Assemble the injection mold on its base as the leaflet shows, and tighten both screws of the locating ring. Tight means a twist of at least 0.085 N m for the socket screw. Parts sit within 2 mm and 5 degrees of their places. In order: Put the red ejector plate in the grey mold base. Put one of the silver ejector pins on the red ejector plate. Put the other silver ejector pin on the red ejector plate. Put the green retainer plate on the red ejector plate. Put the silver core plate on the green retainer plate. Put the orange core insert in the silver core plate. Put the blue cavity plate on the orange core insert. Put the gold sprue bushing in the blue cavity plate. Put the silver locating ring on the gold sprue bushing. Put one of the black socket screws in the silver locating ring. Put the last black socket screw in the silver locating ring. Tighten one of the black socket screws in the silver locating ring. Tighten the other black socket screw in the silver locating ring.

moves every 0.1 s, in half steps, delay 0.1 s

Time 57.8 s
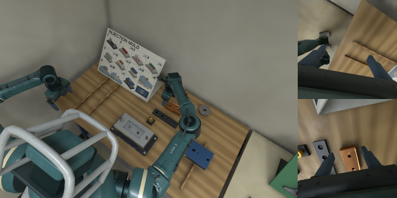C558 R552747400501600500553499585070e560677326 L409721378500600501536499593110e345677340

R530500482499498503500
R544498474499496503500
R547500470500494500500
R540500475500496500500
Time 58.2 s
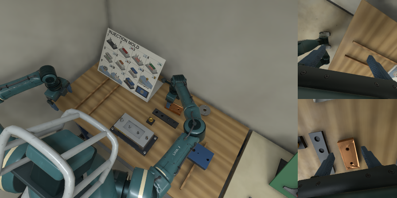C558 R559747395500600500552500586070e565677323 L409721378500600501536499593110e345677340

R528500483
R514500491
hold
R500500500500498500500
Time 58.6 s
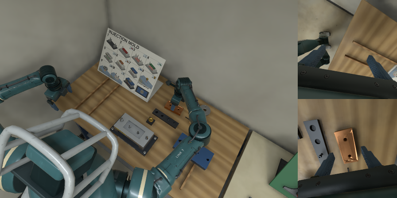C558 R564747392500600500551500586070e569677319 L409721378500600501536499593110e345677340

hold
hold
R500520500
R500538500499502498500
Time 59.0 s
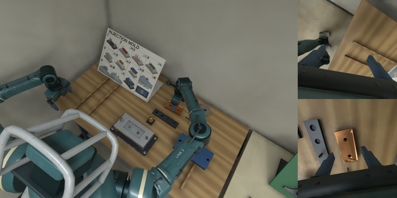C558 R564747392500600500550500587070e569677319 L409721378500600501536499593110e345677340

R500544500e494516508
R500536500e495510506
R500522500
hold
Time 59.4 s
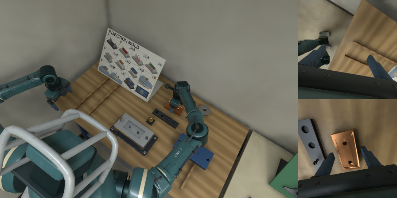C558 R564756392501600500550500586070e568680320 L409722378500600501536499593110e345677340

hold
hold
R500500500500500500460
R500500500500500500460
R500500500500500500460
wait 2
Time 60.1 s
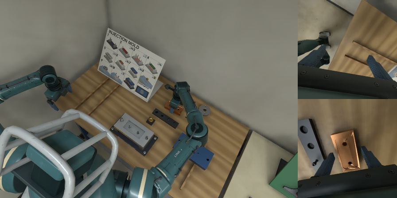C558 R564756392501600500550500586070e568681320 L409721378500600501536499593110e345677340

R500500500500500500460
R500500500500500500460
R500500500500500500460
R500500500500500500490
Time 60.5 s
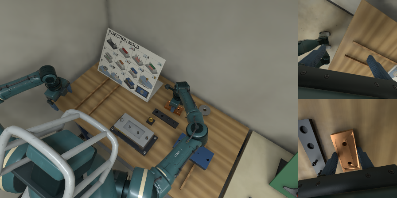C558 R564756392501600500550500586050e568681320 L409721378500600501536499593110e345677340

R500500500500500500490
R500500500500500500490
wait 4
R495480497
R486460490
R465440475502502499500
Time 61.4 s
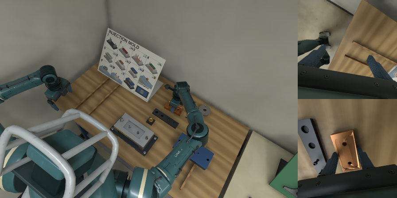C558 R564756392501600499550500586050e568681320 L409722379500600501536499593110e345677340

R441432458
R425438448501504502500
R422446445501504502500e519462473
R419452442500504500500e512466479
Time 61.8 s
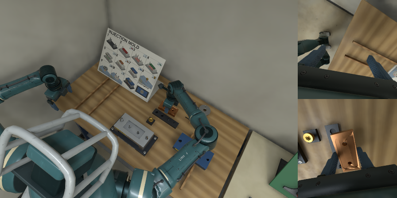C558 R550744383500600500553500585050e573673314 L409721379500600501536499593110e345677340

R418454440500504500500e506468486
R418456440e503472489
R417456442500504500500e498472494
R417456442500504500500e494474500
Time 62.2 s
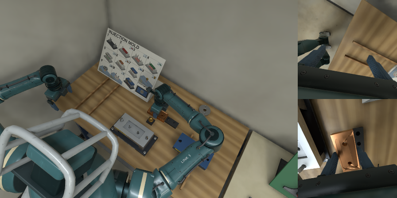C558 R533736370501600500555500584050e575667310 L409722379500600500536500593110e345677340

R417456442498504501500e490472503
R416458440e484470509
R417464442501504502500e481472512
R421486443e475482520
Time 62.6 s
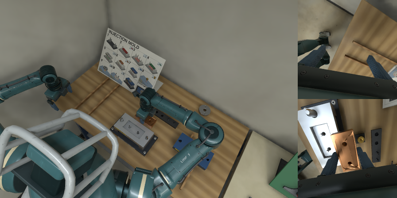C558 R515728358501600500557500582050e573661311 L409721379500600501536499593110e345677340

R432510450500504500500e474490525
R454522468e478502524
R476524484e486510517
R492514494e494508508
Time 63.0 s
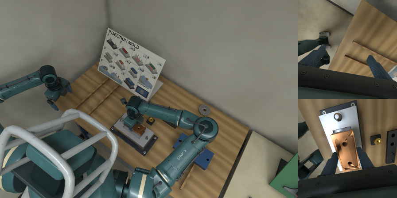C558 R504730349501600500559499581050e569659315 L409721379500600501536499593110e345677340

Re498498501
hold
hold
R499496503
R499500503498500501500
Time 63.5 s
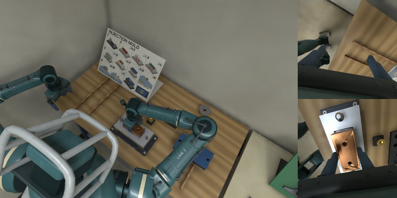C558 R503733349500600500559500581050e568660316 L409722379500600501536499593110e345677340

R500508500
R500512500
R500516500
R499514498
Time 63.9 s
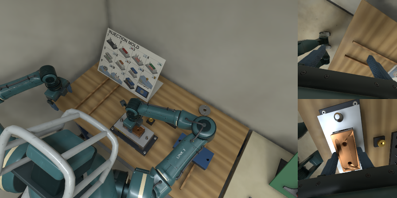C558 R503735349500600499559501581050e568662317 L409721379500600501536499593110e345677340

R499514498
R500516500
R498510501
hold
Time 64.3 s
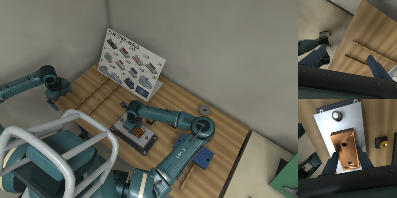C558 R503740349500600499559501581049e568664318 L409721378500600501536499593110e345677340

hold
hold
R498502501501500502512
hold
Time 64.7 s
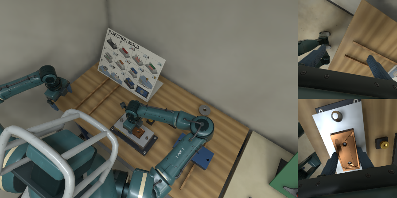C558 R503740349501600499559500581050e567664318 L409721378500600501536499593110e345677340

hold
hold
R503490497
R507470496
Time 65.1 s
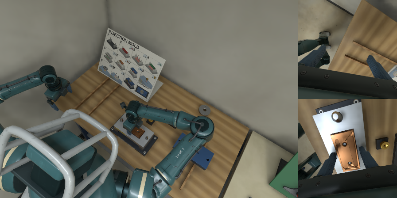C558 R503740349500600499559501581062e567664318 L409721378500600501536499593110e345677340

R529454491500500500540
R560454483500500500540e545480442
R586464475500500500540e560488418
R599478469500500500540e563506407
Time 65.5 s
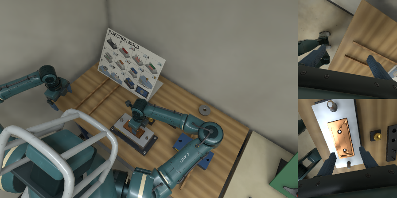C558 R512731346500600500559500581062e573661311 L409721378500600501536499593110e345677340

R603492468500500500540e559520402
R604502470500500500540e552530400
R606510469499500498538e542532401
R603516468
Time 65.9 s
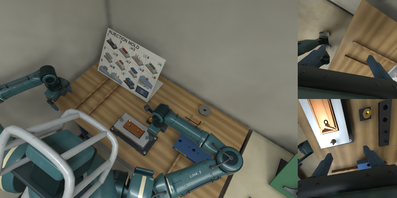C558 R534730339499600500559500581086e586664289 L409722378500600501536499593110e345677340

R604516470
R604518470500500500500
R604518470
R606518469
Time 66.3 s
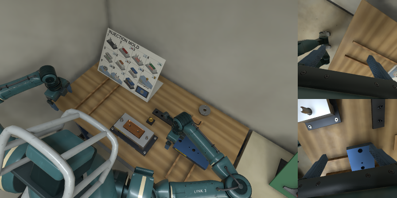C558 R556733332499600500559501581110e592673268 L409721378500600501536499593110e345677340

R602518470
R596518472
R581514477
R558510484
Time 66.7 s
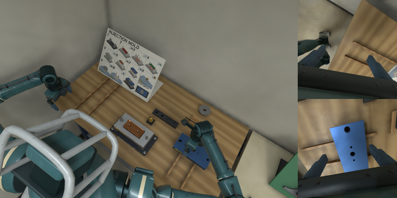C558 R578737326499600500559501581110e591680253 L409721378500600501536499593110e345677340

R533504492
hold
R502500499
hold
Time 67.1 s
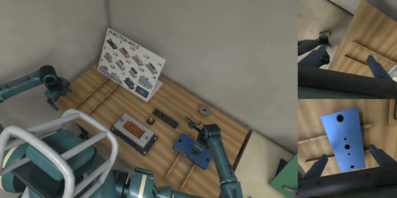C558 R584738324499600500559501581110e591681249 L409721378500600501536499593110e345677340

hold
hold
hold
R498500501
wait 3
R500514500
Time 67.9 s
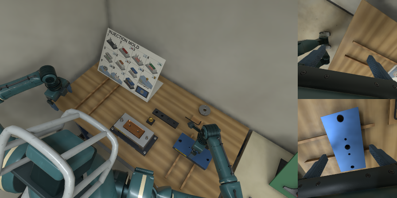C558 R584738324500600500559501581110e591681249 L409721378500600501536499593110e345677340

R502530499
R502542499
R500544500
R499544498
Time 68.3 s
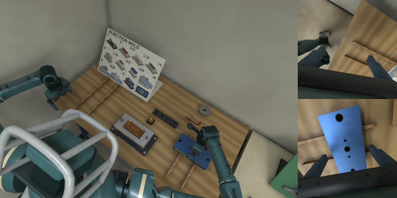C558 R584744324500600500559501581110e591681250 L409721378500600501536499593110e345677340

R500540500
R500534500
R500526500
R500514500
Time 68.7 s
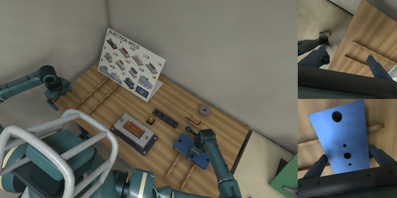C558 R584753324500600499559501581110e591681251 L409721378500600501536499593110e345677340

hold
hold
R500500500500500500460
R500500500500500500460
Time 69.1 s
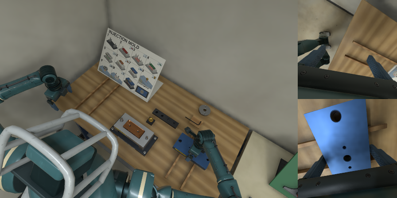C558 R584754324500600500559500581110e591681251 L409721378500600501536499593110e345677340

R500500500500500500460
R500500500500500500490
R500500500500500500490
R500500500500500500490
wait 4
R496482501
R486462502
